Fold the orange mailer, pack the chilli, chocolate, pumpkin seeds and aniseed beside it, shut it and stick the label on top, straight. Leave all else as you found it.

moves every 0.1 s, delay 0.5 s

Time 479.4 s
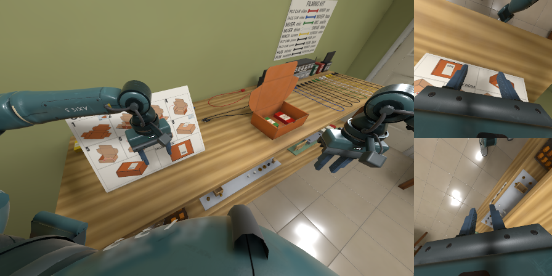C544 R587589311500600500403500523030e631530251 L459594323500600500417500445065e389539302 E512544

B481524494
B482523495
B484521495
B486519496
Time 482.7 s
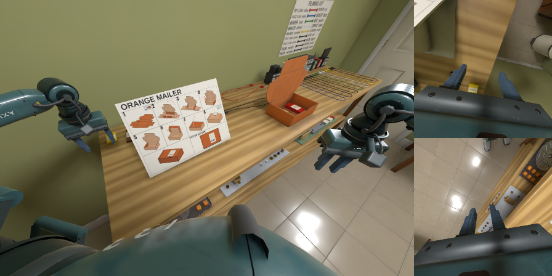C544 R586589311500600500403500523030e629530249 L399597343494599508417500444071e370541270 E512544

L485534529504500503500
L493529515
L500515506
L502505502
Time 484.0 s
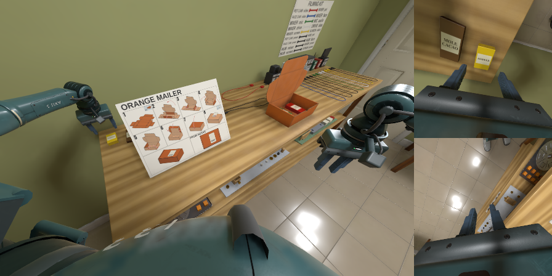C544 R586590311500600500403500523030e629531250 L377610379486597520418500443071e382544294 E512544

L500518499
L500509500
L500503500
hold
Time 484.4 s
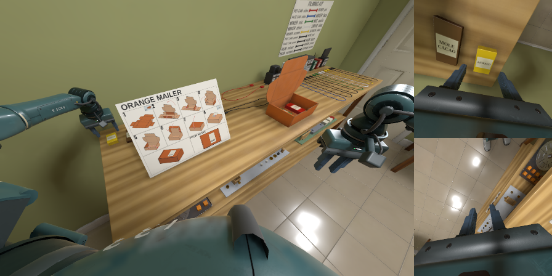C544 R586590311500600500403500523030e629531250 L377617380486597520417500444071e383547296 E512544

L500500500500500500464
hold
hold
hold
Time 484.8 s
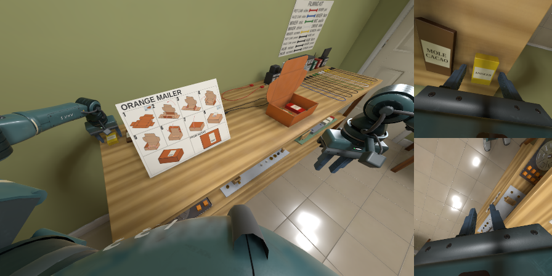C544 R586590311500600500403500523030e629531250 L377626380487597521416500445071e384550297 E512544

hold
hold
hold
hold
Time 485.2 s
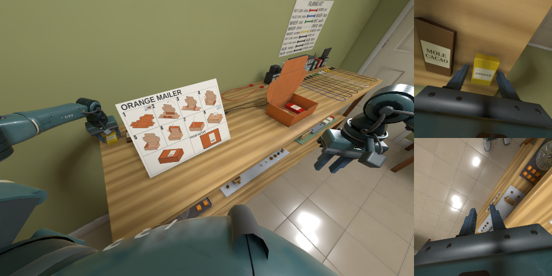C544 R586590311500600500403500523030e629531250 L377626380487597521416500445060e384550297 E512544

L500492500
L501483498
L506471488499500499500
L513464476498500499500
L520468464496500498500
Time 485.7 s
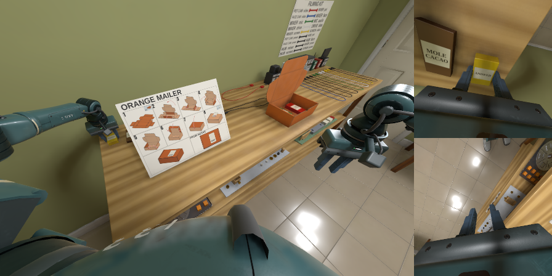C544 R586590311500600500403500523030e629531250 L377626380487597521416500445043e384550297 E512544

L526477456495500497500
L530483452494500496500
L531485451494500496500
L532487450494500496500
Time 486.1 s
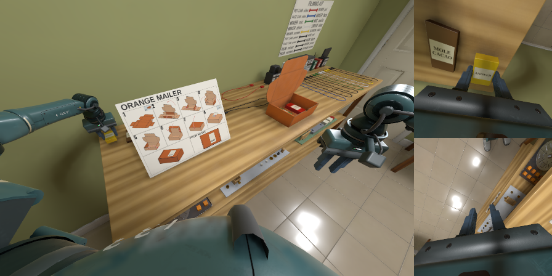C544 R586590311500600500403500523030e629531249 L379617376487597520416500446043e379545291 E512544

L533487450494500496500
L535488451494500496500
L537489453494501497500
L540490456495503497500
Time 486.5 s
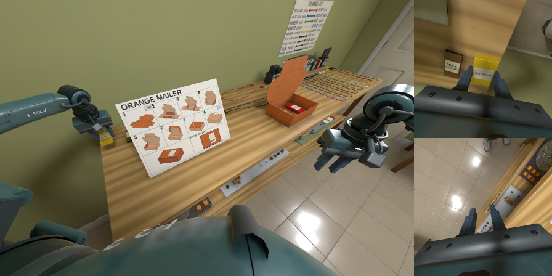C544 R586590311500600500403500523030e629531250 L389608360491598515416500446043e374543281 E512544

R497500501500499500540 L542492459496503497500
R482502508500495500540 L546495468497504498500
R466503515500490500540 L551498479498504499500
R458504519500488500534 L555502492500505500500
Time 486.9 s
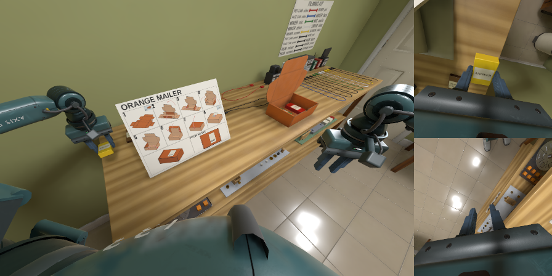C544 R586590311500600500403500523030e629531250 L405601337496600506416500446043e369541268 E512544

R457504519500488500500e479495538 L559504501502505501500e521501554
R458504519500488501500e476495537 L560506504503505501500e530499558
R459504519500488501500e475498535 L560507505505506502500e536500559
R458504518500488501500e472498534 L560510502507506502500e543505556
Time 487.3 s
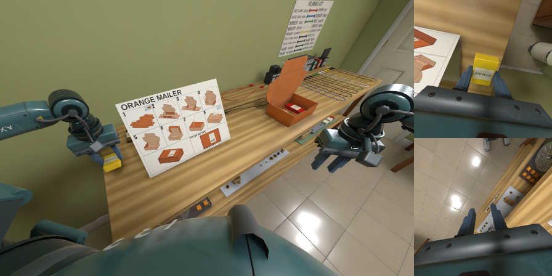C544 R583590313500600500402500520039e628530253 L421598323499600503413500450043e369540268 E512544

R458504518501488500500e470499532 L559513500509506502500e551507551
R458504518501488500500 L555516499509507503500
R457503519501488501500 L550521499509506503500
R458503519500488501500 L537532500507504502500
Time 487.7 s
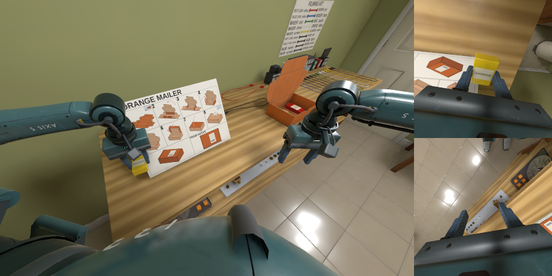C544 R563591322500600499400500500073e616528273 L448600321497600505410499457043e382541295 E512544

R461504517500489500500 L522541500504503500500
R475502511501493500500 L509538500
R491501503 L502529500
L500519499500500500500
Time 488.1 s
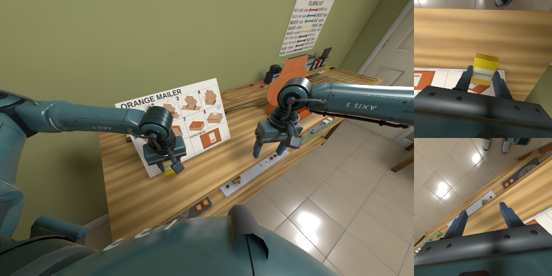C544 R547593328501600500401500484073e606528283 L470605321493598516406499465043e399543312 E512544

L499512499
hold
L499502501500500500514
hold
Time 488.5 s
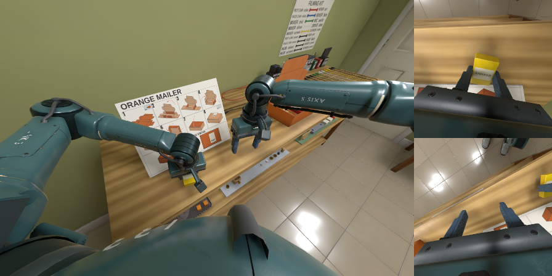C544 R531594335500600500405500469073e593530292 L482620321493597523405500469043e413552318 E512544

hold
hold
hold
hold
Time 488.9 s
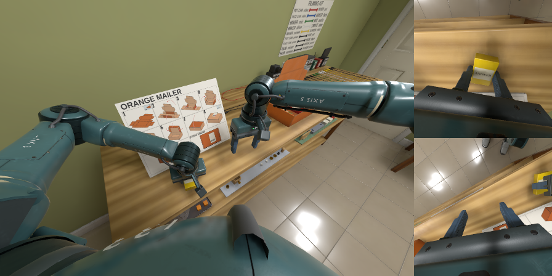C544 R531594335500600500405500469073e593530292 L482625321493597523405500469043e413555318 E512544

L500489500
L499477500500500500521
L491464499496499499500
L481457498493497498500
L468461499492496497500
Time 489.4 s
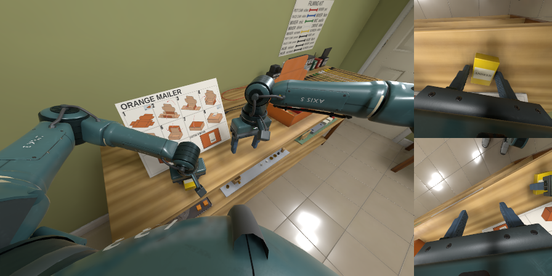C544 R531594335500600500405500469073e593530292 L481626321493597523405500469057e413555318 E512544

L457471499492495497500
L449478500492494497500
R497500500e500500500 L445483501492494498500e451487453
R482501497e488498506 L442487500494495498500
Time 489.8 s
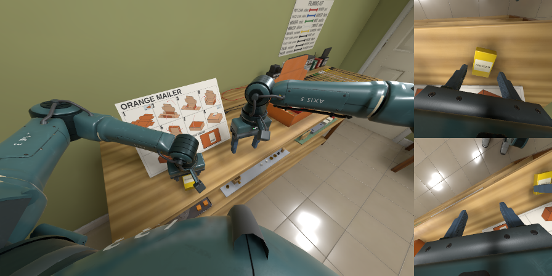C544 R531594335500600500405500469073e593530292 L479614321494598519405500468077e406548316 E512544

R465502493 L442490499495495498500
R456502490 L441494498496494499500
R456502490 L442496499498494500500
R457503491500499500500 L445498504499495500500
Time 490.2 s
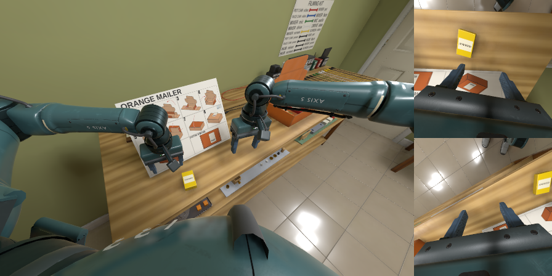C544 R531594335500600500405500469073e593530292 L463603321497599510408501462078e390543304 E512544

R457503491 L448500513499496500500
R456503490 L452504525500497501500
R456503491 L456506535501497502500
R458507491 L461507541502497502500
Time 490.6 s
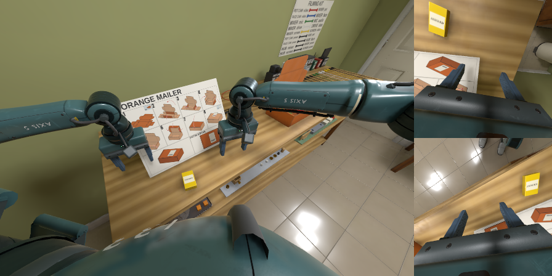C544 R519595332500600500405500469073e584530296 L438598320500600502411501454078e374541281 E512544

R461514490 L464509544503498502500
R470525489 L468511547504500503500
R479532490500499501500 L472512550505502504500
R489525494 L477512552506503504500e511502530
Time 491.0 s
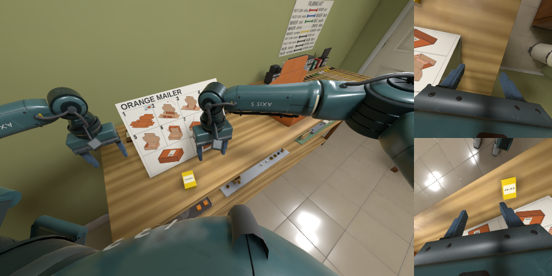C544 R500596328501600500405501468073e569531301 L415598326500600501414501449078e369541266 E512544

R497513498 L481513554507504504500e514501531
L491512554508505505500e518501535
L501512554507505505500
L513512555507506504500
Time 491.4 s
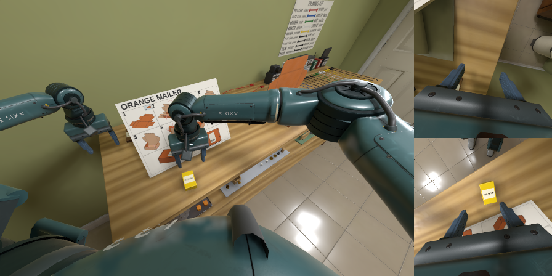C544 R484602323501600500405501468073e555535302 L399602345498600505415500447078e371541273 E512544

L520512551506506503500
L518509534
L512506515
L506503504
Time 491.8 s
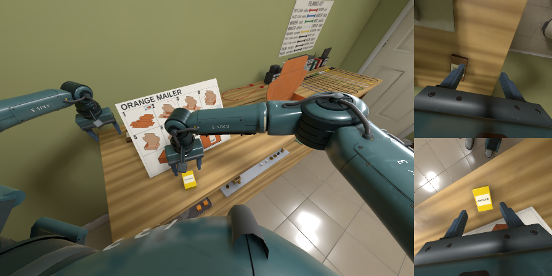C544 R481610322500600500405500468073e552539302 L390607367493599514413500451078e377542287 E512544

hold
hold
hold
R499513498 L504510502
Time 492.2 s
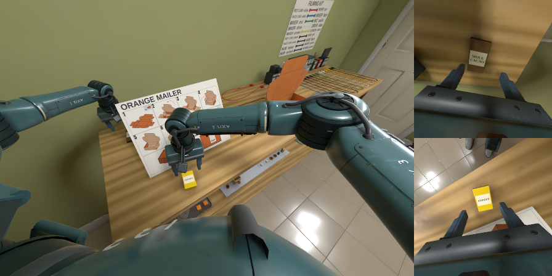C544 R481610322500600500405500468073e552539302 L396612386490597521410500457078e388545302 E512544

R498526496 L506521503
R498532496 L504527503
R500529498 L501525501
R500522499 L500519500
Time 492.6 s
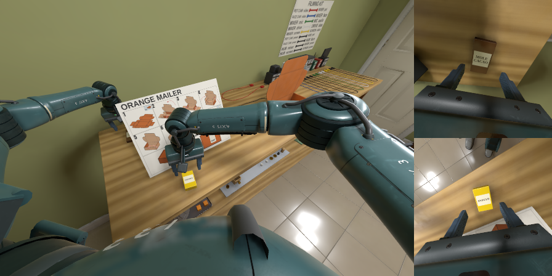C544 R481610322500600500405500468073e552539302 L397613387490597521409500457078e389546303 E512544

R500513500 L501513500
R500506500500499500500 L501506500
hold
R500500500
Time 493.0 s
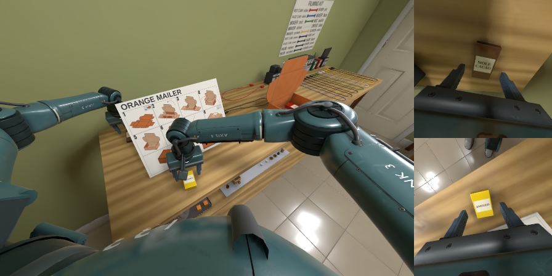C544 R480619321500600500405500468073e551544302 L399620388490597521409500457078e391548305 E512544

R500500500500500500463 L500500500500500500464
hold
hold
hold
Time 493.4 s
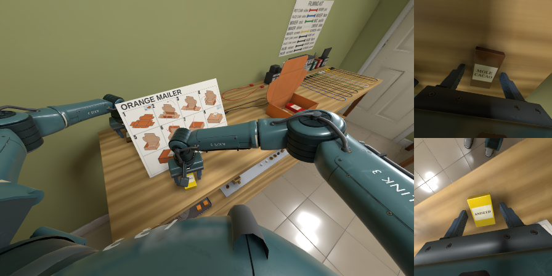C544 R480625321500600500406500467073e550548302 L399627388490597521410500457078e393551305 E512544

hold
hold
hold
hold
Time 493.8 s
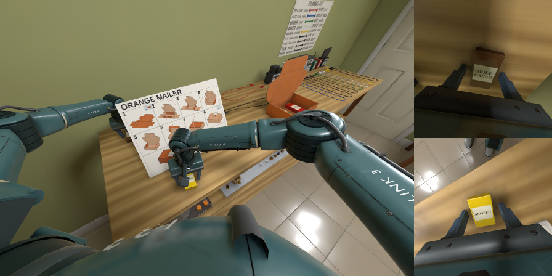C544 R480625321500600500406500467064e550548302 L399627388490597522410500457069e392551305 E512544

R500490500e499489501 L500491500
R500479500e503483501 L498481498
R500468500e505481501 L488472487500499500500
R501463500 L478468475500498499500
R506461501 L475470463498497499500
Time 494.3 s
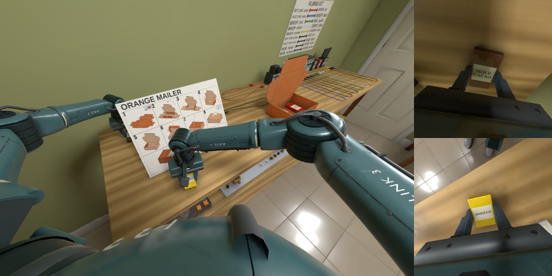C544 R480625321500600500406500467044e550548302 L399627388490597522410500457051e392551305 E512544

R514465500500501500500 L480476456497496498500
R526474501500502500500 L492480453496495498500
R535484501500503500500 L502483450495495497500
R540490501499507500500 L513484449494495497500
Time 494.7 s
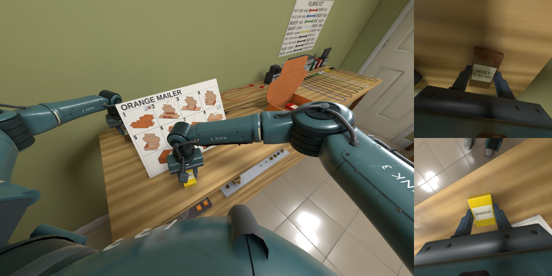C544 R480618320500600500406500467044e551543302 L397620386489597521410500457051e389548302 E512544

R541493500499510500500 L520486449493496496500
R541494500500511499500 L525486450493498496500
R540495500500511499500 L527487451494499497500
R540495501500511500500 L530487453495500497500e493501476
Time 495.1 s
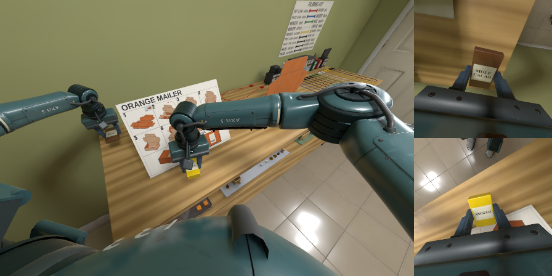C544 R487604321500600500405500468044e559534302 L389609368490598518412500452051e377543286 E512544

R541494501500511500500 L533487454496502497500e495502480
R541493500499512500500e533493484 L536488456496504497500e497502485
R541494500499512499500e531493483 L538488459496506498500
R540495501500511499500e531494481 L541490467497507498500
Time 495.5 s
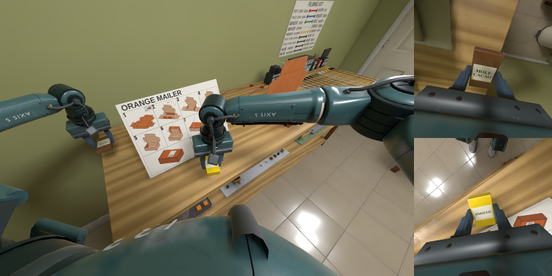C544 R504600321500600500402500481044e575531299 L396603346494599509415500447051e370541272 E512544

R541495501500511500500 L545492477498509499500
R541494501500511500500 L551495491498512499500
R538494501500511499500 L555498502499514500500
R524496501499507499500 L557500508501516500500
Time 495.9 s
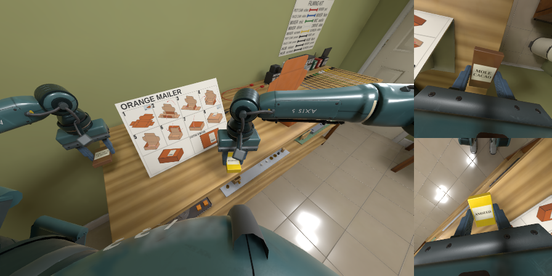C544 R524596322499600500400499500044e594528291 L412596324498600503413500451051e368541262 E512544

R508499500 L557500511503517500500
R500500500500500500500 L557500511505520499500e534497552
L557501511507523499500e538495548
L557502511510526500500
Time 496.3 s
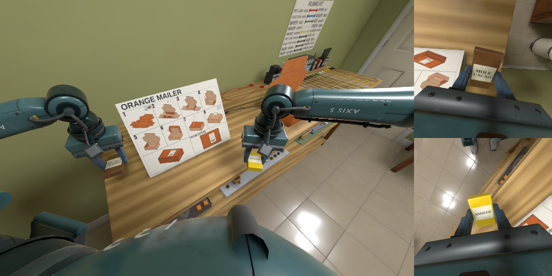C544 R541594322499600500401499517044e607527282 L432593317499600501407500465051e372540277 E512544

L554502510510525500500
L534501505506516499500
L511501502
L500500500501501499500
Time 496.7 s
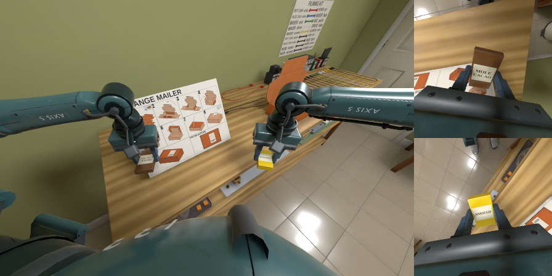C544 R545593322500600500402500521044e608527281 L454593320499600505401500487051e382540295 E512544

hold
hold
hold
hold
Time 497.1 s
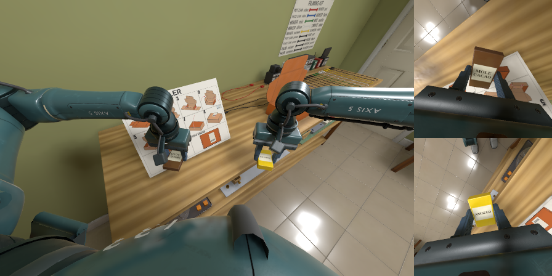C544 R545593322500600500402500521044e607527281 L474594324503599516402499520051e397539311 E512544

hold
B501498501
B501497502
B502495502
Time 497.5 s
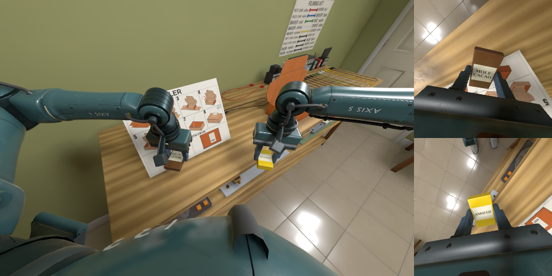C544 R545593322500600500402500521044e608527281 L475594324504598517402500521051e398539311 E512544

B502493503
B503491504
B504490505
B505489506
B505487507
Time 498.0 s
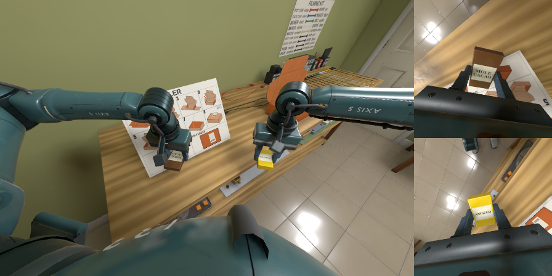C544 R545593322500600500402500521044e607527281 L475594324504598517402500521051e397539310 E512544

B505485508
L500500500 B506484508
B507482509
B508481510
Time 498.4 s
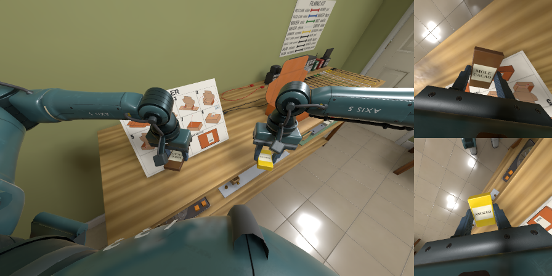C544 R545593322500600500402500521044e607527281 L475594324504598517402500521051e397539311 E512544

B508479511
B508478511
B509476512
B510475513
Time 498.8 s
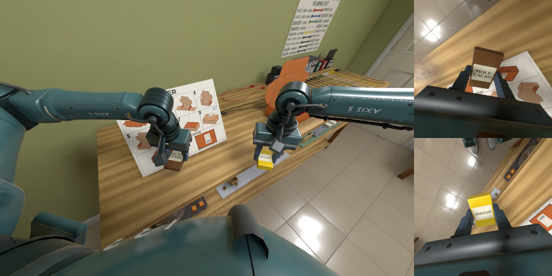C544 R545593322500600500402500521044e607527281 L475594324504598517402500521051e397539311 E512544

B510474513
B510473514
B511471515
B512470516
